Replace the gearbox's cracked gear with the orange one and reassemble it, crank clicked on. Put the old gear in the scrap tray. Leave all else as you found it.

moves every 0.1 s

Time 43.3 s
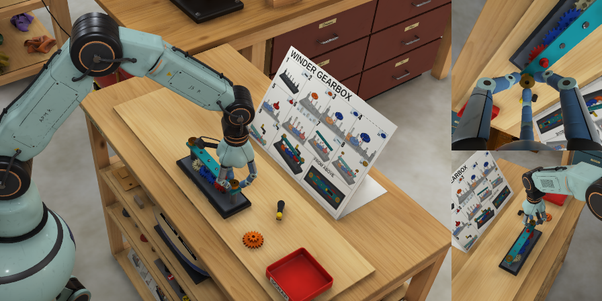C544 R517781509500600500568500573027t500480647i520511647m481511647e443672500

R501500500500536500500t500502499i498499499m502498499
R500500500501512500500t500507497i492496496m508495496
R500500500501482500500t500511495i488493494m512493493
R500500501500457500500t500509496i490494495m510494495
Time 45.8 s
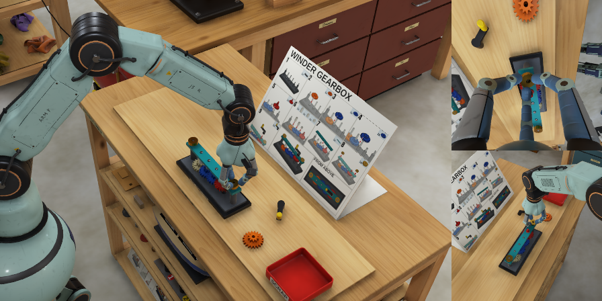C544 R517780509500600500401500512021t500482646i516509645m483509646e443672500

R500495500t500493500i506503500m494504500
R500491500i505502501
R500489500
R500490500t500498501i502501501m499501501
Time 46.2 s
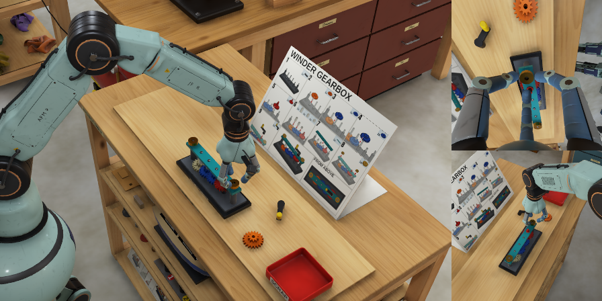C544 R517777509500600500401500512034t500475646i521512646m478513646e442671500

R500494500
hold
hold
hold
Rt500492502i507504502m493504502
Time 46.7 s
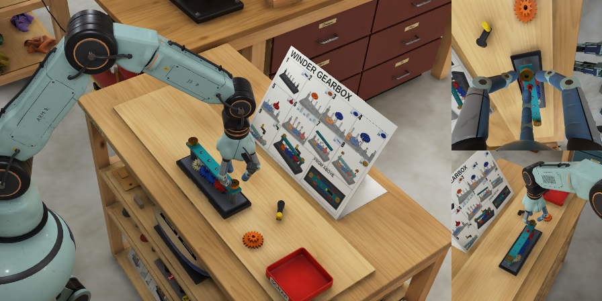C544 R517775509500600500401500512036t500474647i522513646m478513647e441670500

Rt500474505i523513505m477513505
Rt500460503i538522503m462522503
Rt500457498i540523498m460523498
Rt500470495i528516495m472516495
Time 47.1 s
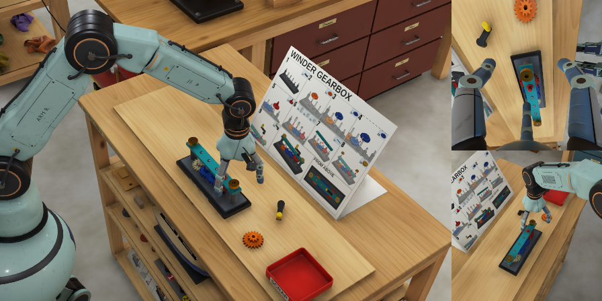C544 R517775509500600500401500512117t500434651i557533651m443533651e441670500

Rt500484495
Ri505503498
Rt500498499
Rm500500499
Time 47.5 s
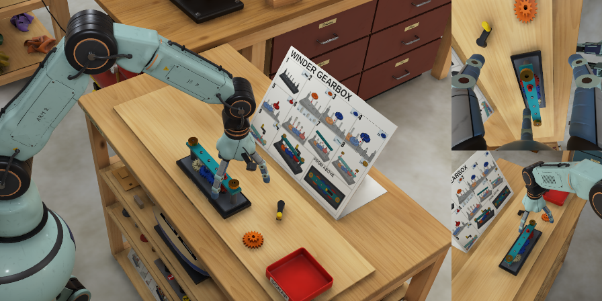C544 R517775509500600500401500512142t500418646i571541647m429541647e441670500

R499500502500505500500t500509501i493496500m507496500
R496500506500522500500t500514500i490494499m510494499
R493500510500539500500i491495499m509495499
R491500513500547501500t500507499i491495499m508495499
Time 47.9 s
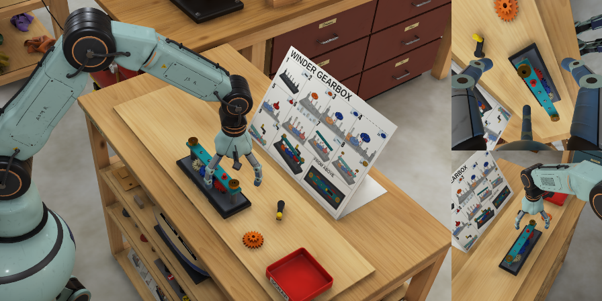C544 R515776512500600500414500551122t500431647i560535647m440535647e440670501

R490499514500551501500t500505500i490494500m510494500
R491499513499552500500t500505500i489494500m510494500
R490500514499553500500t500506500i489494500m511494500
R490501514500553501500t500507500i489494500m510494500
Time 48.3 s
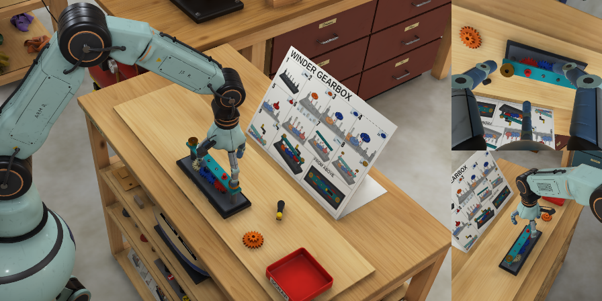C544 R511775518500600500467500594101t500437647i549528646m451529647e438668503

R491500513500552500500t500508500i489494500m510494500
R491500513500553500500t500508500i489494496m510494497
R491500514500552500500t500508500i490494492m510494493
R491500514500553501500t500509500i488493487m511494489
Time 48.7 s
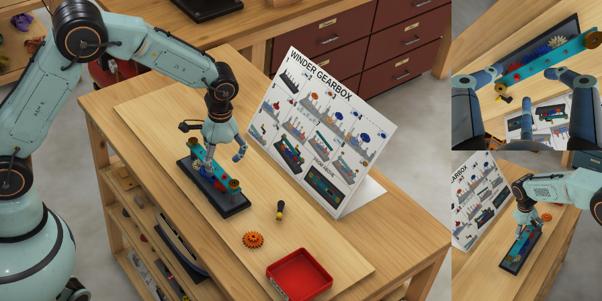C544 R507775525501600500553500585070t500449647i533519641m466520642e435667505

R490500513500553501500t500510499i490494490m511494489
R490500514500553500500t500512493i492495494m510494493
R490500514500553500500t500512489i497498498m503498497
R491499514500552500500t500512488i497498499m504498499
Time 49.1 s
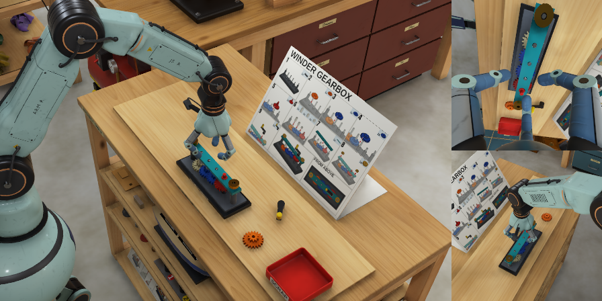C544 R503775531500600500598500521045t500464638i524514633m475514633e433666507

R491500513500552500500t500511493i498499500
R491500513500553500500t500507498i499500500m501500500
R491500513500553501500t500497503i496498498m504497498
R491500514500552501500t500495502i500499500m500499500
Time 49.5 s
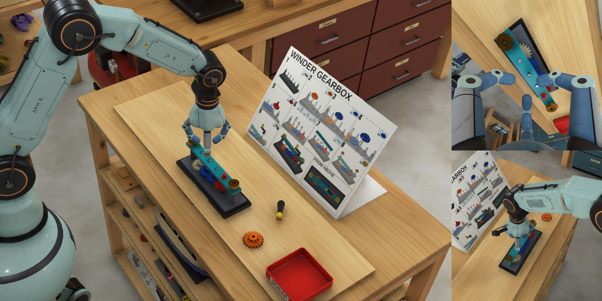C544 R499775537500600500583500444038t500469635i521513632m478512632e431666509

R490500514500553500500t500500498
R490500513500552500500t500504497i501501501m499501501
R490500514500552500500
R490500515499552500500t500504499
